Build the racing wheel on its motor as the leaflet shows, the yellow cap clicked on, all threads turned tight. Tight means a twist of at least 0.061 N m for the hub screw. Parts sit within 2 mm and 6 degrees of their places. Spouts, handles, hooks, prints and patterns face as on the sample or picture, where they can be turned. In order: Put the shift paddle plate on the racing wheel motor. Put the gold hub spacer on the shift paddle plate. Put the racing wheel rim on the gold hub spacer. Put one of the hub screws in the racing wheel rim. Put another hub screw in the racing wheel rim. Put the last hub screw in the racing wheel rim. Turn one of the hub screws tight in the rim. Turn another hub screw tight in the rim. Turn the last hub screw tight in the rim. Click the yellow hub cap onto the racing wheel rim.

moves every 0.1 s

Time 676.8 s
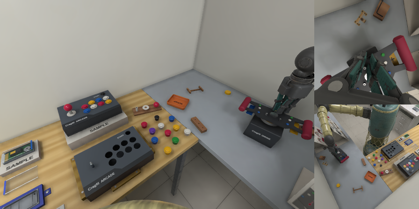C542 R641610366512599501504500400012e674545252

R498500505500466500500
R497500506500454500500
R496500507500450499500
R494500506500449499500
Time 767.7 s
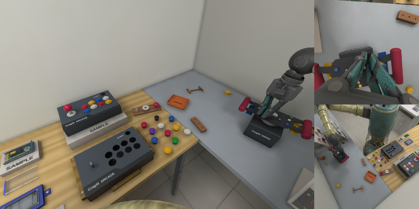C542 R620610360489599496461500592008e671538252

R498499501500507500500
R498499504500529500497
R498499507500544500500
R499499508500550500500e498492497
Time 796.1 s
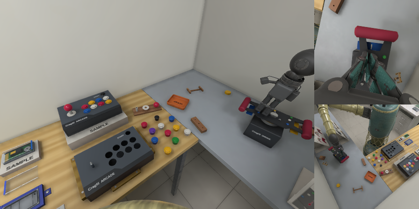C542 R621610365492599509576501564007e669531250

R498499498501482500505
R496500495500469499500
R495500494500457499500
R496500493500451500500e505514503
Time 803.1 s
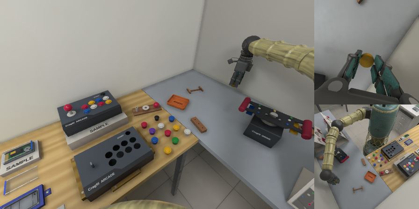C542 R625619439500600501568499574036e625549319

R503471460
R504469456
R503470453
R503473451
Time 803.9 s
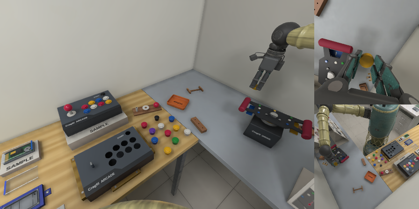C542 R628598398500600501568499574036e652526280

R504495446499499500500e526497453
R504498446e524499453
R503501449e521501456
R503505454e518504461
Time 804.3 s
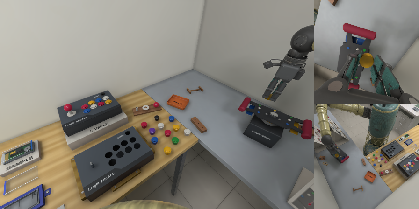C542 R630597374500600501567499574036e663525259

R503508463e514506469
R502509472e511507478
R501508482
R501507490
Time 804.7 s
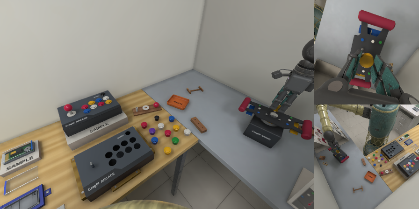C542 R631601362500600501567500574036e668528248

R500507496
R500505499
R500503500
hold
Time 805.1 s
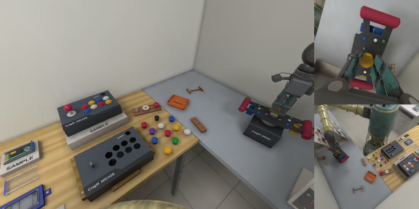C542 R631603360500600500567500574036e669528247

hold
hold
R499505499
R499510499
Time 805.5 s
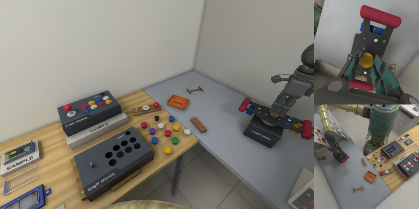C542 R631605360500600500567500574036e669529247

R499511499
R499509500
R499510500
R499512500
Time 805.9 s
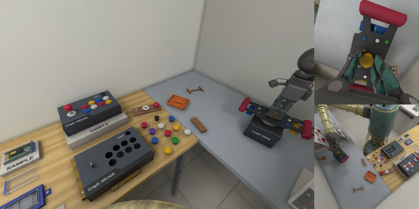C542 R631609360500600500567500574036e669530248

R499514500
R499518500
R499521500
R499523500
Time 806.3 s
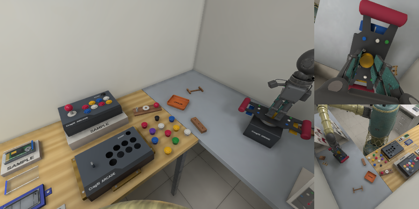C542 R632610361500600500567500574036e670531249

hold
hold
R500516499
R500509500
R500503500
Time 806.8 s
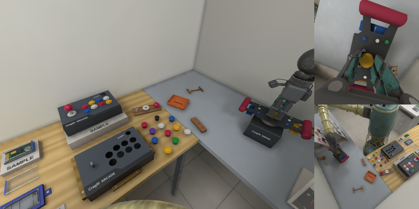C542 R632609360500600500567500574036e670530248

R499498500
R499496500
hold
hold
R499495500500500500522
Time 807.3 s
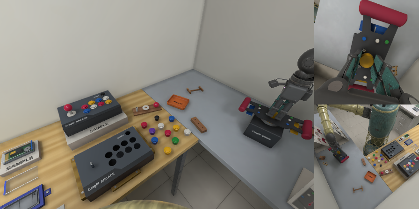C542 R631609360500600500567500574036e669530247

hold
hold
hold
hold
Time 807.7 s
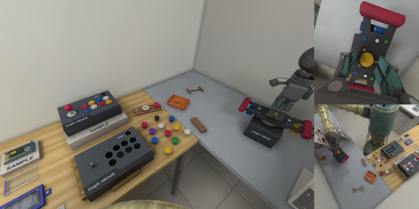C542 R631608360500600500567500574058e669529247

hold
R500494499
R499483499e499497498
R498469498e498493495
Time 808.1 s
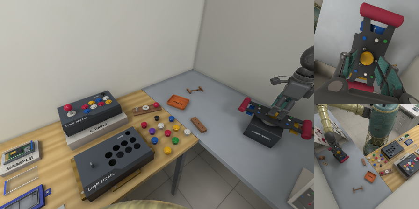C542 R631605360500600500567500574058e669529247

R496457494e496487491
R494453490499500500532e495485489
R493455487e496486488
R493464488e497489489
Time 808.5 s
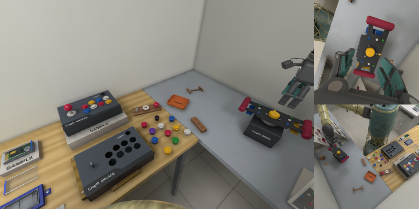C542 R629585356500600500567500574083e668523242

R495476491
R497488495
R499495499
R499498500
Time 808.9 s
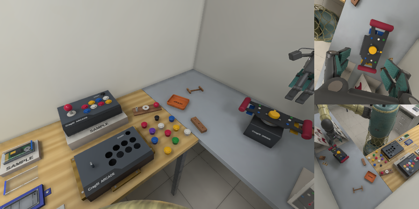C542 R628578353500600500567500574090e667520239

hold
hold
hold
hold
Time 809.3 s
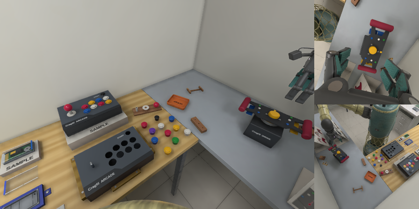C542 R628578353500600500567501574090e667520239

hold
hold
hold
hold
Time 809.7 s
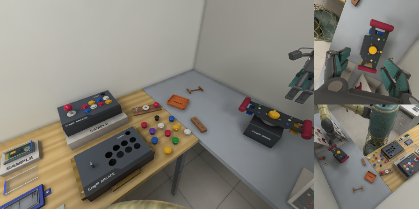C542 R628578353500600500567501574090e667520240

done
